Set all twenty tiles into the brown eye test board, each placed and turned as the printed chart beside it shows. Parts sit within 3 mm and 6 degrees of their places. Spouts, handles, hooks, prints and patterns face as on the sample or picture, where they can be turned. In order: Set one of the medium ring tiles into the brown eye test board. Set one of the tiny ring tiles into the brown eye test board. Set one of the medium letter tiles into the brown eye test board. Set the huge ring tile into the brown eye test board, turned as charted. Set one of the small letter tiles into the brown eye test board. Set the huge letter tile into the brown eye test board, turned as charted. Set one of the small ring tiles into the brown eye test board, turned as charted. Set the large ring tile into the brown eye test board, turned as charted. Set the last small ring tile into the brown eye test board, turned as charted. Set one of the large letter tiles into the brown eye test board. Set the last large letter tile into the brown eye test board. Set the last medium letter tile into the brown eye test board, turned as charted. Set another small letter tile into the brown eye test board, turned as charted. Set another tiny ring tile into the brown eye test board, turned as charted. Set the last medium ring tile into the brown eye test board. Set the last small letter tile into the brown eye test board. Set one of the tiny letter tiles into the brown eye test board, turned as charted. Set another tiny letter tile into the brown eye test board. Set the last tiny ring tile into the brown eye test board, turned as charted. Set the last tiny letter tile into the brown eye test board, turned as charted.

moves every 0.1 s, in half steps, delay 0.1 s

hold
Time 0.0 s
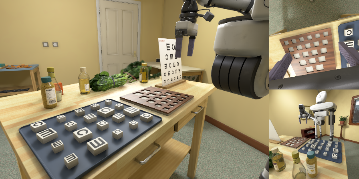C516 R554510409500600501435500424110e634479378

Re499510508
Re498526520
hold
hold
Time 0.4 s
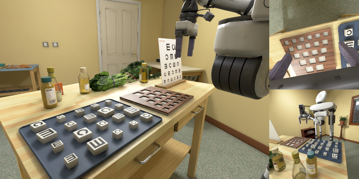C516 R554511409500600500435500424110e634482381

hold
hold
B493498500
B479494499
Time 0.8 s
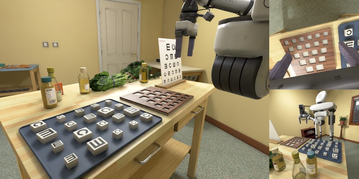C516 R554511409500600500435500424110e634482380

B464489498
B456487498
B459488498
B471492499
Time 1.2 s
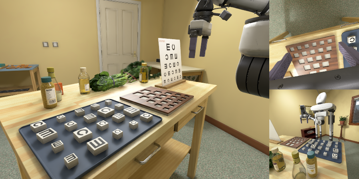C516 R570510403499600501434500424110e649482374

hold
hold
hold
hold
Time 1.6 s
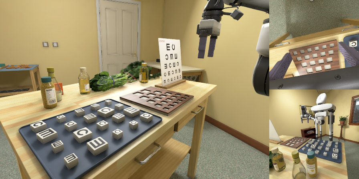C516 R572511402500600500434500424110e652482372

hold
hold
hold
hold
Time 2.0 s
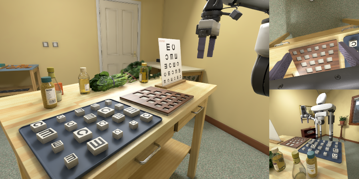C516 R572511402500600500434500425110e652482372

hold
R496504498500500500460
R485512496500500500460
R464532488500500500460
R443550481
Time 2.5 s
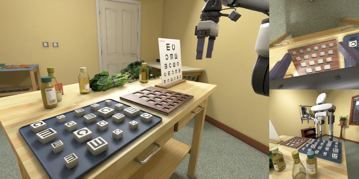C516 R569513401500600500434500425100e651482374

R420570475500498500460e461494547
R406584471500498500465e445488559
R397592466
R395592466
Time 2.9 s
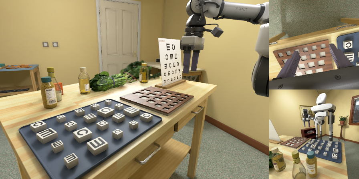C516 R552529395500600500435501424059e640480385

R393592466e405532594
R393592466500498502500e394544593
R393594464
R397590468
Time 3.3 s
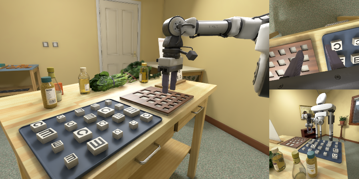C516 R530548388500600500436500423051e619486403

R408578471
R425564477
R452542486
R475522493
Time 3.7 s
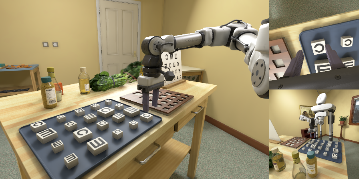C516 R515561383500600500436500423051e600489410

R490508499
R496502500
hold
hold
R498514500
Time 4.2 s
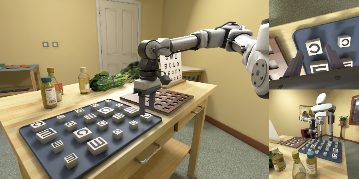C516 R514562383500600501436500423051e599490411

R498528502
R498534502
R500528500
R500516498
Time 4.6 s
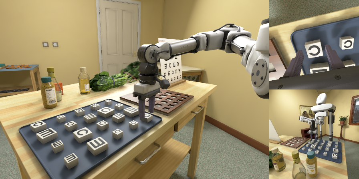C516 R514567383500600501436500423051e598493412

R500506500
hold
R500500500500500500460
R500500500500500500460
R500500500500500500460
hold
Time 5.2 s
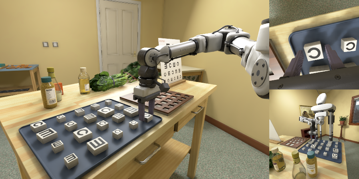C516 R514569383500600501436500423051e598493412

hold
R500500500500500500460
hold
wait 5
R500490500
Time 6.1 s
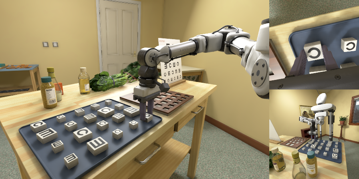C516 R514569383500600501436500423036e598493412

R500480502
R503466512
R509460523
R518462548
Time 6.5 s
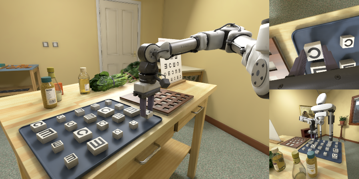C516 R514563386500600501436500423036e600491411

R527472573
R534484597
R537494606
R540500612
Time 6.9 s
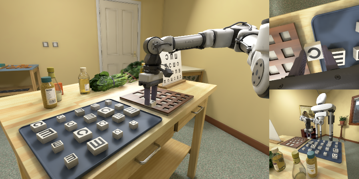C516 R521559403500600500436500423037e610491408

R540502612500502500500
R540504612
R539504610
R534508597
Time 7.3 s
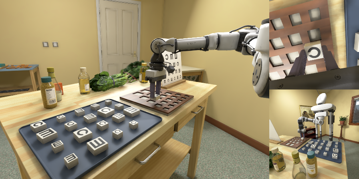C516 R529559425500600500435499424036e617495406

R527510577
R518510550
R509506527
hold
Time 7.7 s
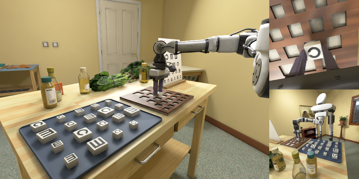C516 R533561437500600500435500424036e618497406

R500502502
hold
R500500500
hold
R498504500
R498514502
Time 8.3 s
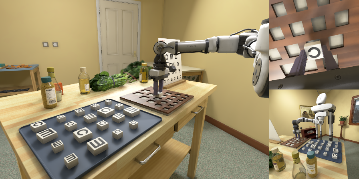C516 R533561437500600500435500424036e618497406

R498522502
R500522502502500500500
R500518500
R500514498
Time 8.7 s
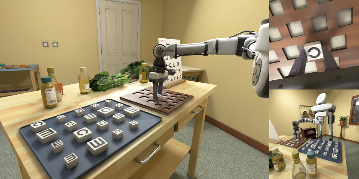C516 R533565437500600501435501424036e617499407

R500516500
hold
hold
R500500500
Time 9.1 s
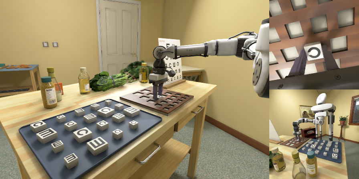C516 R533567437500600501435501424036e617499407

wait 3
R500500500500500500510
R500500500500500500508
hold
hold
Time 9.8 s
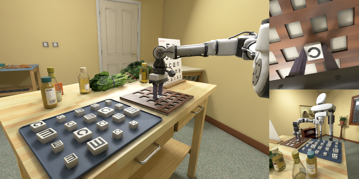C516 R533567437500600501435501424036e617499407

hold
hold
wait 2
R500492500
R500482500
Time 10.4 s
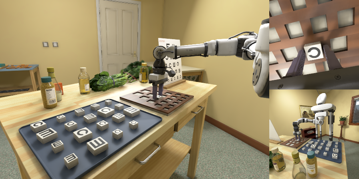C516 R533566437500600501435501424044e617499407

R498468496500504500500
R492464485500512500495
R481470460500528500500
R470484433500546500500
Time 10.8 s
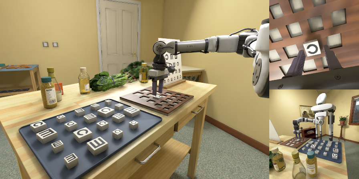C516 R531560434500600501429501430044e617495406

R456494405498564500500
R448498385498578500500
R443500378500586500500
R443500376500588500500
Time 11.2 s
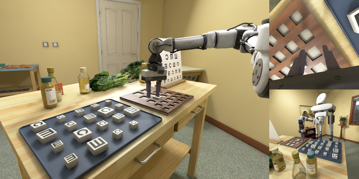C516 R521559413500600501404500473039e610489407

R443500376498588500500
R443500376498588500500e428496519
R443504376498588502500e418502518
R445508380500584502500e409492511
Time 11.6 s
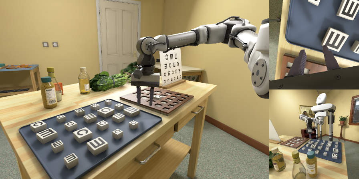C516 R510559388500600501405500532039e596486410

R453510395500574500500e408488505
R461512414498562500500e423516509
R473510445498542500500e447526510
R484508470500524502500
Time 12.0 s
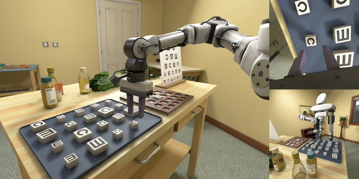C516 R501562370500600501427499568039e580487412

R495504489
R500502496500502500500
hold
hold
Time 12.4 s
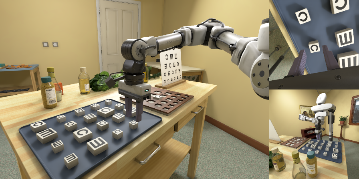C516 R501562368500600501430499571039e578487412

hold
R500514502
R500530502
R500536500
R500528498
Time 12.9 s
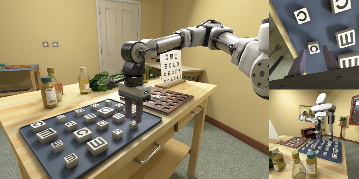C516 R501566369500600501430499571039e577489412

R500516500
hold
hold
R500498500500500500461
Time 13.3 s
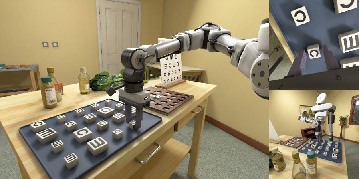C516 R501569369500600501430499571039e577490413

hold
R500500500
hold
hold
hold
